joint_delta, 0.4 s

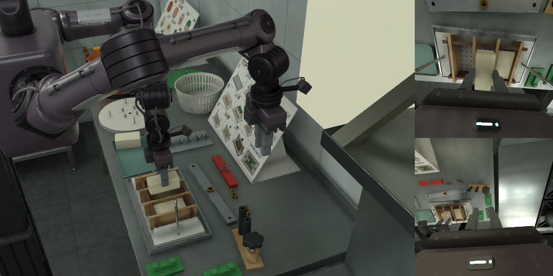R joints 139 42 -140 87 -79 35 -57, 526 -341 392, 0 1 -100, -1 -100 -1, 24. L joints 92 -2 -115 99 -65 -2 10, 345 -61 133, 0 0 -100, -1 -100 0, 40. Torso joints 883. Base. Camera 124 -1076 1008, 28 77 -58, 94 -35 -2

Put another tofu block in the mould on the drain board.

R500500499499500500499500 L492497493492506494495498 B500500500
